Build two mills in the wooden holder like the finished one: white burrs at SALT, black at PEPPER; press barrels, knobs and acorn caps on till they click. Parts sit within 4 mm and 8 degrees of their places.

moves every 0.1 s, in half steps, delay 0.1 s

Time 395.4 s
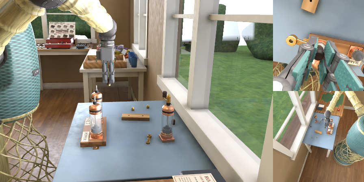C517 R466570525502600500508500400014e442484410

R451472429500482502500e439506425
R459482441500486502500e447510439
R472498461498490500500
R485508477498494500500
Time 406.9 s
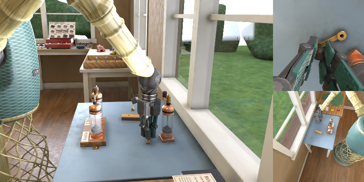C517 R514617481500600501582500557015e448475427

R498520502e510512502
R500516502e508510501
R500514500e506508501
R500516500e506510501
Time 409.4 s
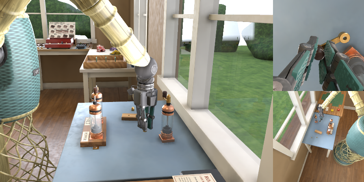C517 R508602481501600500579499561014e436464421

R437420492500488502500e429454462
R433424491500486502500e425460461
R429426490500486502500e422464459
R427430490500488502500e422468459
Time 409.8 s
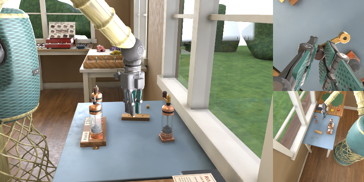C517 R494585479502600500574498568014e420455412

R425432490500488502500e420472458
R419438489500488502500e416478458
R414446490500488502500e416484458
R416454490500490502500e419490460
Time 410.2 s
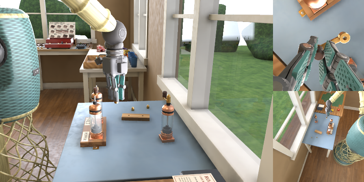C517 R477571476502600500567498574014e401450403

R426468492500492502500e434494469
R440484492500494502500e451498476
R462500496e474502486
R480510499500498502500
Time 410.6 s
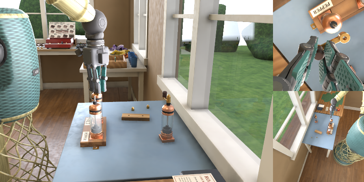C517 R463566474502600500563499578014e390449398

R492508499
hold
hold
R500500502
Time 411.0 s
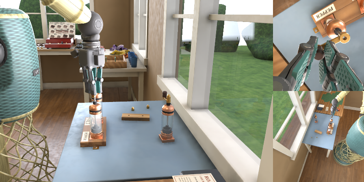C517 R461567474501600500562499578014e390449397

hold
hold
hold
R500500502
hold
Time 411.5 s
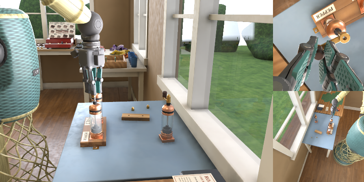C517 R461567474501600500562499578014e390449398

hold
hold
R500512500
R500526500
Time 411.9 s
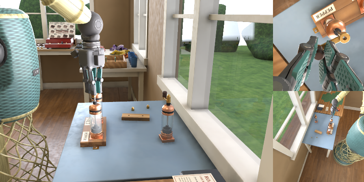C517 R461568474501600500562499578014e391449398

R500534502
R500534502e522508502
R498528500e518510499
R500520500e512506500
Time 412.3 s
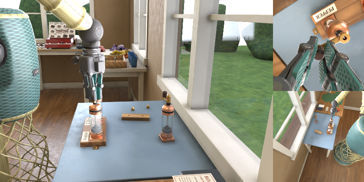C517 R461575474501600500562499578014e395451399

R500510500
hold
R500502502
hold
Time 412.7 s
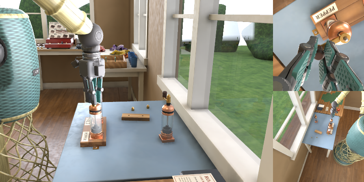C517 R461577474501600501563499578014e396451399

R500502502498500500524
hold
hold
hold
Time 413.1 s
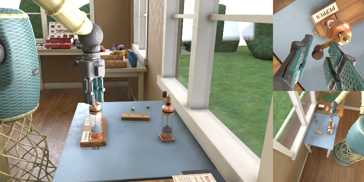C517 R461577474501600500562499578039e396451399

R500496500
R500478500
R500460502
R503452509e479494494
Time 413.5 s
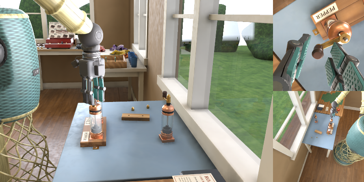C517 R461574474501600500563499578039e393449399

R509456520500498500500e493494503
R520472536
R531488556500498502500
R542506576500496502500e573486563
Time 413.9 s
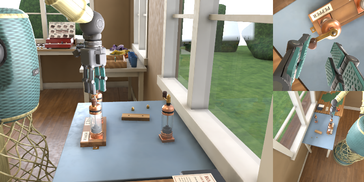C517 R464566479501600500562499579039e397446404

R548520589500494500500e587492573
R550532593502494500500e592498580
R550536593502494498500e592502584
R550540593502494498500e590510584
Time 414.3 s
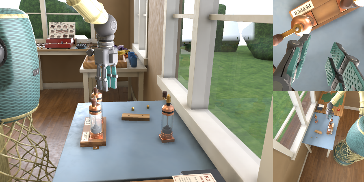C517 R474571498500600500559500581039e416445422

R548540591500492498497e584516583
R548542591500492500500e580522582
R550540591502492498500e576526581
R550540591502492498500e572530579
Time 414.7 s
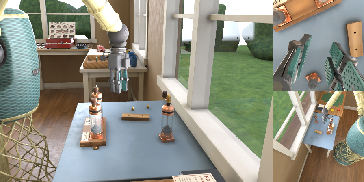C517 R484580518500600499554501584036e434450440

R550540591502492498500e568534580
R550542589500494498500e562540579
R550540589500492498500
R548540591502492498500
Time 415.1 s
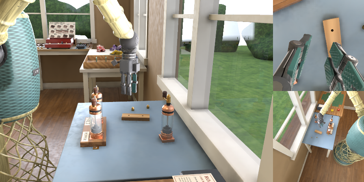C517 R495588537500600499550500587036e448458458

R550540591502492498500e552548577
R550542589500494500500e550554575
R550542589500494500500e546556577
R550544589500494498500e542558578
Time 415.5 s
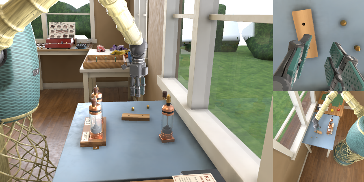C517 R506597557499600500545501589036e459470475

R549544587500494498500e536560575
R544546580e531560570
R539548569502496498500
R527542547
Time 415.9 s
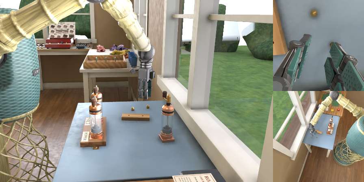C517 R515607575499600500542501591036e467483491

R516532525
R507516507
hold
hold
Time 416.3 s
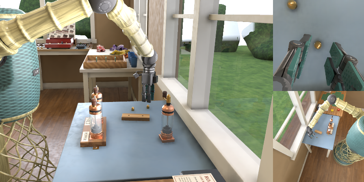C517 R518613580499600500541500591036e468487495

hold
R502500500
hold
R500508500
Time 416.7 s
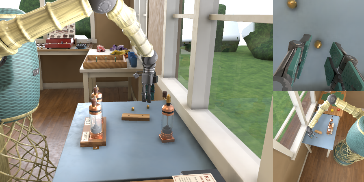C517 R518613580500600501541500591036e468487495

R500520500
R500532500e507518505
R500538500498498498500e509524508
R498536500e507520507
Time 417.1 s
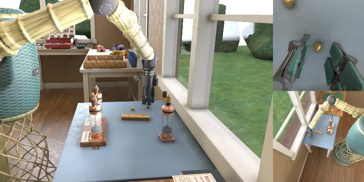C517 R518619580500600500540500591036e470491496

R498526500
R500514500
hold
hold
